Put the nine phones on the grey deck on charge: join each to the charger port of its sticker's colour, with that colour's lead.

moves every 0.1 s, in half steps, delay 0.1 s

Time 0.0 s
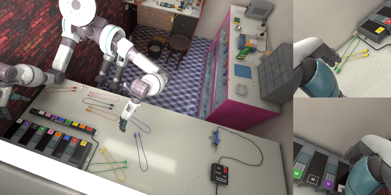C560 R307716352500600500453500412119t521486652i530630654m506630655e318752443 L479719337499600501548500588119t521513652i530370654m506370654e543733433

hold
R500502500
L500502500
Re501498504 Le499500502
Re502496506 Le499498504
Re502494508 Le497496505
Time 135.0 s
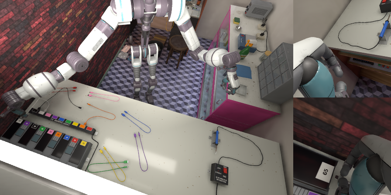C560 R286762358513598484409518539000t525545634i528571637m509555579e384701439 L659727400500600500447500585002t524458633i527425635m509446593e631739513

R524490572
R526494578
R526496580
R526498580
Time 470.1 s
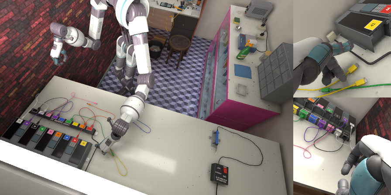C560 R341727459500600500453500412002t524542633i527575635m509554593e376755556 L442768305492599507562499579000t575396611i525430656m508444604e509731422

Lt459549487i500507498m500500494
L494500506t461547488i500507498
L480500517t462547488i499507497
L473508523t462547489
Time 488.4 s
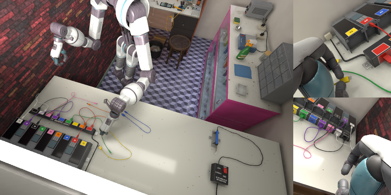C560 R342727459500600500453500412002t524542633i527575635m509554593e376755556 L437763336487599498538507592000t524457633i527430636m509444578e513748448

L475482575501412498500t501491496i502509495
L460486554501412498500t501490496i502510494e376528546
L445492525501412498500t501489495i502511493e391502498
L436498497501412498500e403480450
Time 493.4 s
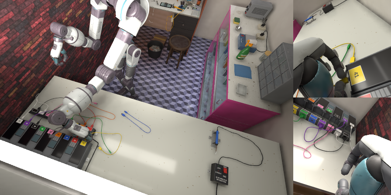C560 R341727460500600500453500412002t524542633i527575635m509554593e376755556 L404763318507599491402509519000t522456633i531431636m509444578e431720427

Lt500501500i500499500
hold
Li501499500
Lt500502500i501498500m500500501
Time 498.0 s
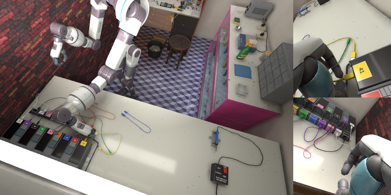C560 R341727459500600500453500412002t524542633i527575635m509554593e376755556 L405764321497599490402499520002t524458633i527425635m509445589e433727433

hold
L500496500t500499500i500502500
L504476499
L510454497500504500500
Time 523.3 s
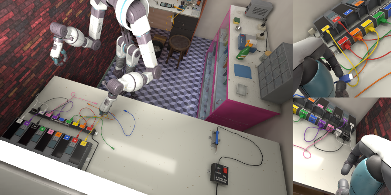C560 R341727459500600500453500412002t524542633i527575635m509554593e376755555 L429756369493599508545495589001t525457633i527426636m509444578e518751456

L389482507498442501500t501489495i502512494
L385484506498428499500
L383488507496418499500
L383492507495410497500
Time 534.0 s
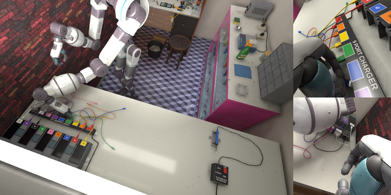C560 R341727459500600500453500412002t524542633i527575635m509554593e376756555 L352775365497599490402499521000t523450633i529434636m509446586e415725448

hold
Li500501499
hold
L501498502500502500500t500499498
L504486505500506500500t500503499i499497500m500500501e501510518
L509474508500514500500t500510500i499490500m500500505e507524531
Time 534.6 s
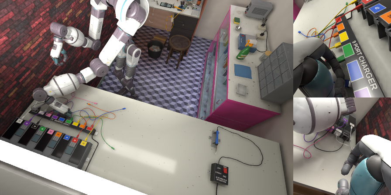C560 R341727459500600500453500412002t524542633i527575635m509554593e376756555 L352775365497599490402500521000t523450633i529433635m509446586e415725447

L516472512498532501500t501514501i499486501m500500507e542546521
L525480513499550498500i498489500e576564510
L529488512499552498500t500506500e581562506
L526492511500542500500e569548506
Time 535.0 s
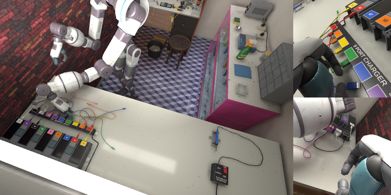C560 R341727460500600500453500412002t524542633i527575635m509554593e376756556 L355769367495599491410500543009t524462633i527420636m509446592e424734452

L515496508500524500500i500501500
Li500501500
hold
Lt501499500i500501500
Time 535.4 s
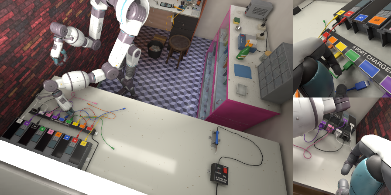C560 R342727459500600500453500412002t524542633i527575635m509554593e376755556 L359768369493599491420500560011t523464633i526420635m509446593e433740453

hold
hold
hold
L492510494500494500500i500499500
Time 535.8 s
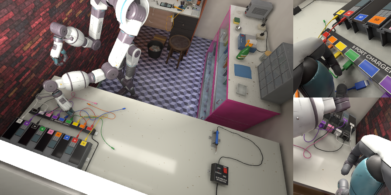C560 R341727459500600500453500412002t524542633i527575635m509554593e376755556 L359768369494599492420500560010t524464633i526420635m509446593e433740453

L484520488500488500500
L478530488500484500500
L478532488500482500500t500501500
L485532492500486500500
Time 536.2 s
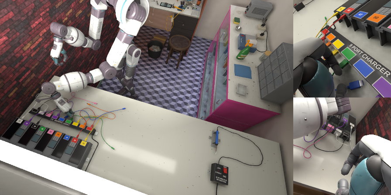C560 R341727459500600500453500412002t524542633i527575635m509554593e376755556 L356772367494599491415500553010t524463633i526420635m509446593e428737452

L492528494
L496534495
L496526495i500501500
L496514495501502502500
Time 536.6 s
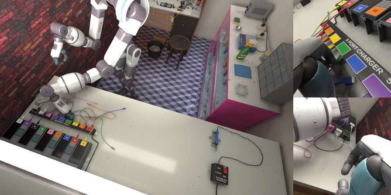C560 R342727460500600500453500412002t524542633i527575635m509554593e377756556 L354777366496599490412501547011t524464633i526419635m509446593e424734452

hold
Lt500500501
Li499498502
L503508497i500499501
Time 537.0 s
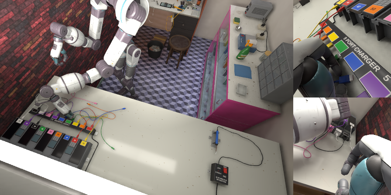C560 R341727460500600500453500412002t524542633i527575635m509554593e376756556 L353778366495599490412501548010t524464632i526421634m509446593e424734452

Lt500497501i500503501
Lt501495501i501504501
Li501504501
Li500505500
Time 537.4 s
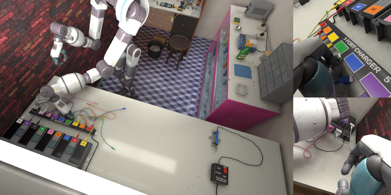C560 R341727460500600500453500412002t524542633i527575635m509554593e376756556 L354778365495599490412500548007t524462633i526424635m509446593e424734452

Lt500501500i500505500
Lt500499499i500503499m500500499
Lt501493498i501507497m500500496
Lt501488496i502510495
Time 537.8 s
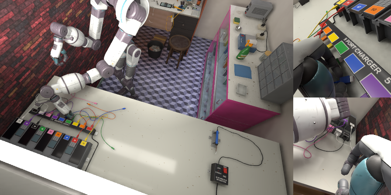C560 R342727460500600500453500412002t524542633i527575635m509554593e376756556 L354778365495599490412500548004t524461632i527427635m509446592e424734452

L500506500i502510495m500500496
L500504500m500500496
L500500500i502511495m500500496
L500494500t501489496m500500496
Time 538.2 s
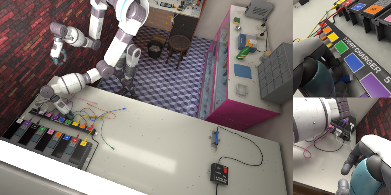C560 R341727460500600500453500412002t524542633i527575635m509554593e376756556 L354778365495599490412500548002t524459632i527427635m509446587e424734452

L500476500
L500456500t501491496i502510495m500500496
L499462498t500494498i501507497
L500484500t500493497m500500496
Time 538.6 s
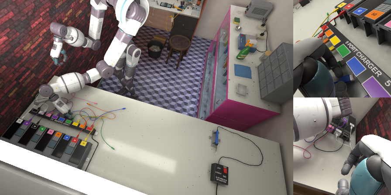C560 R341727459500600500453500412002t524542633i527575635m509554593e376755555 L354773365495599490412500548002t525458633i527428635m509445583e424734452

Lt500494498m500499497
Lt500495498i501506497
hold
L500502506498492501500e502498493
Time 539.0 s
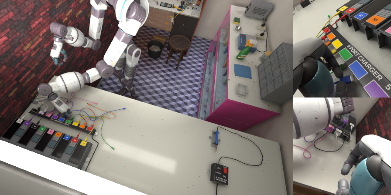C560 R341727459500600500453500412002t524542633i527575635m509554593e376755555 L353771365495599491412500548002t524459633i527428635m509445578e424733451

L498504513494484502500e498496494
L498508515490474501500e489492499
L496512516488464502500e469486516
L496518514487464500500e461484522
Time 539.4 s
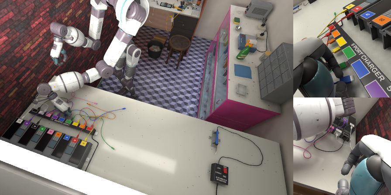C560 R341727459500600500453500412002t524542633i527575635m509554593e376755556 L353771367495599486407501538002t524459633i527428635m509444578e423733451

L497518509491470499500t501493497i502507497e465484517
L499518504494482500500i502508496e481488506
L501520502i501507497e497494497
L501518502t500497499i500503499e503498495
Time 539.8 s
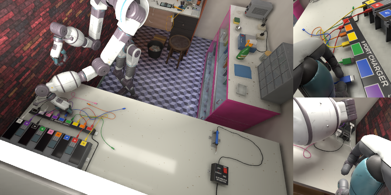C560 R341727459500600500453500412002t524542633i527575635m509554593e376756556 L353775369499598478401503517002t525459633i528428636m509444578e416730454

Lt499500500i499500500e501502498
Lt500501500i500499500
Lt500501500
Lt500501500i500498500
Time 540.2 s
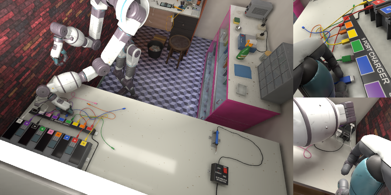C560 R341727459500600500453500412002t524542633i527575635m509554593e376755556 L353777369499598478401503517003t524459633i527427636m509444578e417730454

Lt500503500i500498500
Lt500506500i499494500m500501502
Lm500501507
Lm500501510
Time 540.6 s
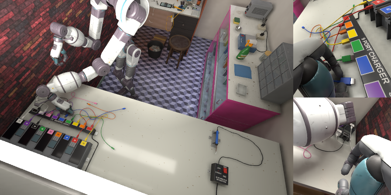C560 R341727459500600500453500412002t524542633i527575635m509554593e376755556 L353777369499598478401503517008t524463633i526423636m509445580e417730454

Lm500501509
L501490502m500500507
L501476504502500499500i500500499e485500519
L503466510508502500500m500499503e471498540
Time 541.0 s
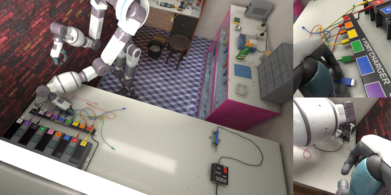C560 R341727459500600500453500412002t524542633i527575635m509554593e376755556 L353776369499598478401503517010t524464633i526421636m509446590e417730454

L506466519515504502500t500499500e464496553
L509474522515504502500e467496550
L509484522513504500500t500498500e475496541
L507494515e485498526
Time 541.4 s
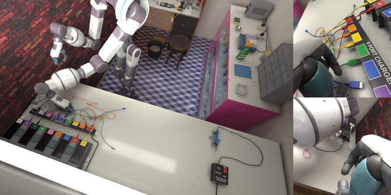C560 R341727459500600500453500412002t524542633i527575635m509554593e376755556 L354769373497599487402499519011t524464633i526421635m509445593e411729463

hold
L500500500
hold
hold
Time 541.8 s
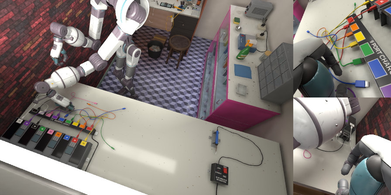C560 R341727459500600500453500412002t524542633i527575635m509554593e376755556 L355768375497599490402499520010t524463633i526421635m509445593e409729467

L498506494499510498500e512508492
L495514485499526498500e531518480
L495524478499540498500e551532470
L495524476499546498500e566536463
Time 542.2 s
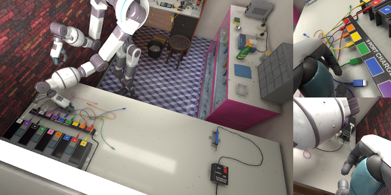C560 R341727460500600500453500412002t524542633i527575635m509554593e376755556 L354770373497599490404501529010t524463633i526421635m509445593e412731465

L495530483499540498500e562532462
L493528485500526500500e548518464
L495526491501512502500e530508474
L498522494501504502500e520504483
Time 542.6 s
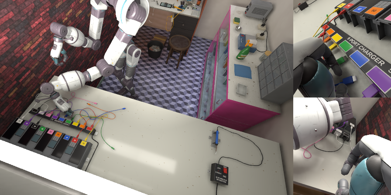C560 R342727459500600500453500412002t524542633i527575635m509554593e376756556 L353776369497599490415503553010t524463633i526421635m509445593e424737457

L499514498e512502490
L502512499500500500500
hold
Lt500501502
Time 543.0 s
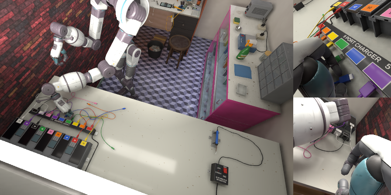C560 R341727460500600500453500412002t524542633i527575635m509554593e376755556 L353777369496599490416502555009t524463632i526421635m509445593e426737454

Lt500502502
Lt500498501i500504500
Lt500497501
Lt500502501i500505500
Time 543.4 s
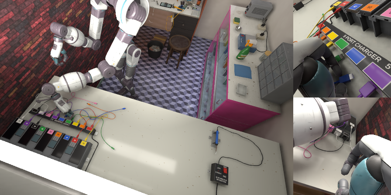C560 R341727460500600500453500412002t524542633i527575635m509554593e376756556 L353778369495599490416501555008t524462632i526423635m509445593e426737454

Li500505500
hold
Li500505500
Li500505500
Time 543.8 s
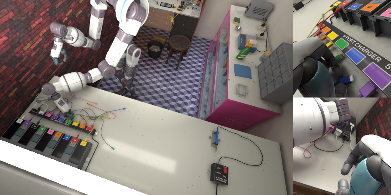C560 R342727460500600500453500412002t524542633i527575635m509554593e376756556 L353778369495599490416501555006t524463631i527428635m509445593e426737454

hold
Lt500498501i500502499
Lt501493499i501506496m500500496
Lt501489497i502510494
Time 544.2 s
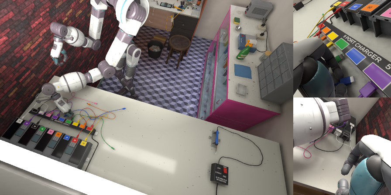C560 R341727460500600500453500412002t524542633i527575635m509554593e376756556 L353778369495599490416501555004t524463632i527431635m509445593e426737454

Lt501489497i502512494m500500496
L501508498t501489497m500500496
L501506498m500500496
L501502498t501488496i502513493m500500496
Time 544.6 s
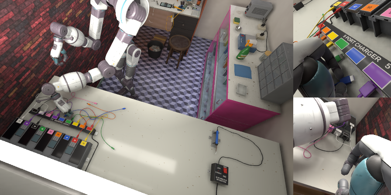C560 R341727460500600500453500412002t524542633i527575635m509554593e376756556 L353777369495599490416502555003t524462632i527431636m509445587e426737454

L501496498i503513493m500500496
L501480498
L500460500m500500496
L500460500t501491497i500510495
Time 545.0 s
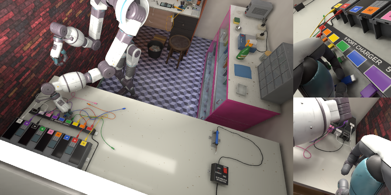C560 R341727459500600500453500412002t524542633i527575635m509554593e376756555 L353774368496599490416502555002t524461633i530432636m509445582e426737454

Lt501493498i499507496m500499497
Li499507496m500499498
hold
L498500501
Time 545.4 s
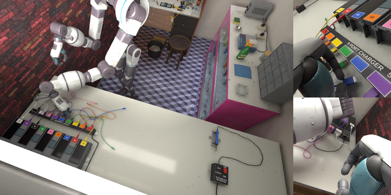C560 R341727459500600500453500412002t524542633i527575635m509554593e376756556 L353771368496599490416502555003t524461634i528432636m509444579e426736453

L501508502
L502526501503500503500
L502540499
L502536499
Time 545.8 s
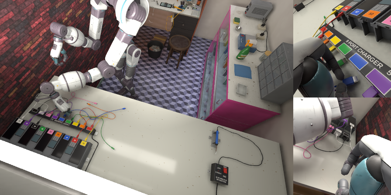C560 R341727459500600500453500412002t524542633i527575635m509554593e376756555 L353774369495599491416500555003t524461634i527432636m509444578e426737454

L500524500501500502500t501496499i501504498
L500516500t500499500i500500501
Lt500501500i500499501
hold
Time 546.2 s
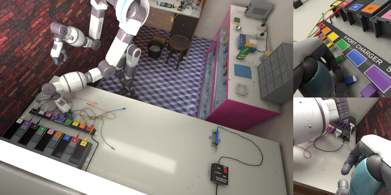C560 R342727460500600500453500412002t524542633i527575635m509554593e376755556 L353777369493599491416499555003t524462633i528432635m509444578e426737455

Lt500501500i499498500
Lt500502501
Lt500506501i499495500
Lt501509502i499488500m500501506
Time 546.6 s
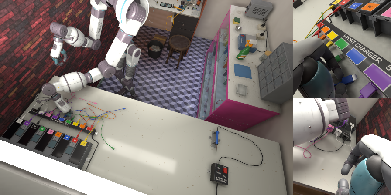C560 R341727460500600500453500412002t524542633i527575635m509554593e376756556 L353777369493599492416499555005t524462632i527430636m509444578e427737455

Lt501509502i499487499m500502509
Li499489499m500501510
L499500502t501504503i499495500m500500507
L499484504t501502503i500502500m500500505
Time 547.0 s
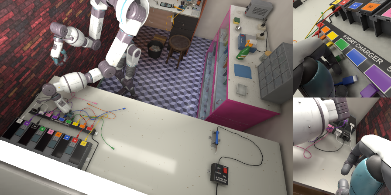C560 R342727459500600500453500412002t524542633i527575635m509554593e376756555 L353777368493599492416499555016t524468632i526416635m509446589e427738455

L505470509t500500503i500504501
L513462515t500496500m500500502
L518466519t499495499i500502500
L518476519
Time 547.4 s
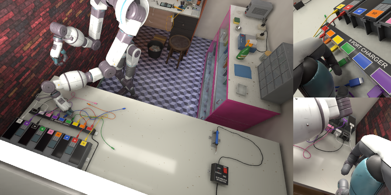C560 R341727459500600500453500412002t524542633i527575635m509554593e376756555 L355771371493599491416499555013t525466635i526419636m509446592e428738455

L512484513t500498499
hold
hold
hold
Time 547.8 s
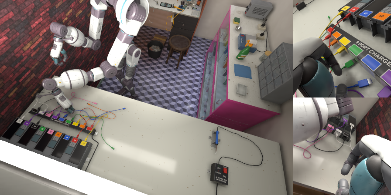C560 R341727459500600500453500412002t524542633i527575635m509554593e376756555 L357768373493599491416499555010t524463633i526420635m509446593e430740457

hold
L491508492499502498500t500499500i500503500
L482518482499504498500t500500499i500501500
L478526477498508499500t500496498i501504498m500500498
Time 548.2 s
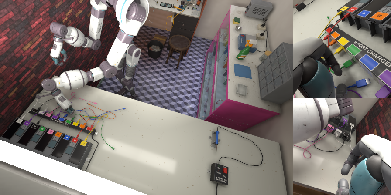C560 R341727459500600500453500412002t524542633i527575635m509554593e376756555 L356769372494599491417500556009t524463633i526422635m509446593e429740456

L478530477497508497500t500499500i500501500m499500500
L485530484498506499500t500499500i500502500e498490486
L491526490t501496499i501505499m500500498e500494492
L496522495t500501500i500500501m500500501e501500498
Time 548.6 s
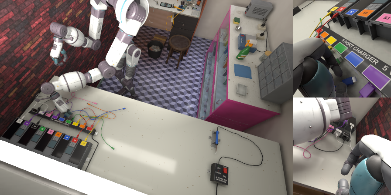C560 R341727459500600500453500412002t524542633i527575635m509554593e376755556 L352775368495599490420502559006t524461632i526424635m508446592e427737454

L499518498500500500500t500500501
L503510497i499497501
L505506494t499501502
L503510497
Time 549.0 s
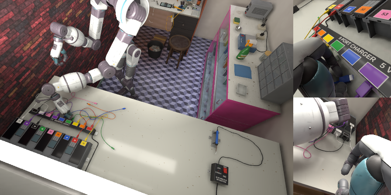C560 R341727460500600500453500412002t524542633i527575635m509554593e376755556 L352778367495599490420502560006t524461633i526423635m508446593e427737453

L500510500
L501512502
hold
Lt500501502
hold
Lt500499501i500501500
Lt500496501i501505500
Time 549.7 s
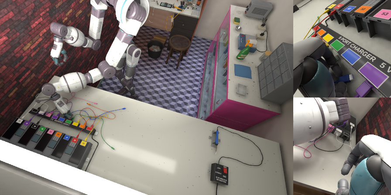C560 R341727460500600500453500412002t524542633i527575635m509554593e377756556 L352778367495599490420502559005t524460633i526423635m508446593e427737453

hold
Lt499501500i500502500
Lt500497499i500503498m500500499
Lt500492497i501508496m500500496
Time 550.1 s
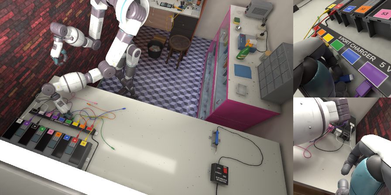C560 R341727460500600500453500412002t524542633i527575635m509554593e376756556 L351778367495599490420502559003t525459632i527426635m508446593e427737453

Lt501488496i502510495
L503508497m500500496
L503504497m500500496
L503500497m500500496
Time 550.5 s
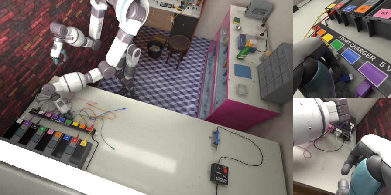C560 R341727460500600500453500412002t524542633i527575635m509554593e376756556 L351778367495599490420502560001t525458632i527427635m508446588e427737453

L503492497i502510495m501500496
L501472498t501489496m501500496
L500456500t500490497i501509496m500500496
L501466502t500494498i501506497m500500496
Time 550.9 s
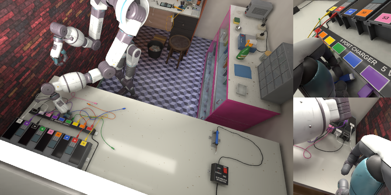C560 R341727459500600500453500412002t524542633i527575635m509554593e376756555 L352774367495599490420502559001t525457633i527427635m509446583e427737453

Lt500496498i501505498m500499497
Lm500499498
L499500498m500499499
Lm500499499
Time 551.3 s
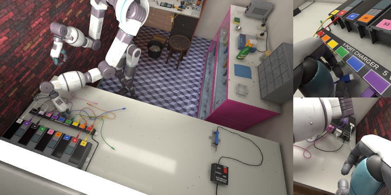C560 R341727459500600500453500412002t524542633i527575635m509554593e376756556 L352771367495599490420502560001t524458633i527426635m509445579e427736453

L500502500
L501504502
L501504502
hold
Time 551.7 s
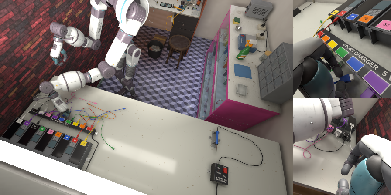C560 R341727459500600500453500412002t524542633i527575635m509554593e376755555 L352771367495599490420502559002t524458633i527426635m509444578e427736452

hold
hold
L501504504500494500500
L502508508500484500500
L500508508502468499500e474474485
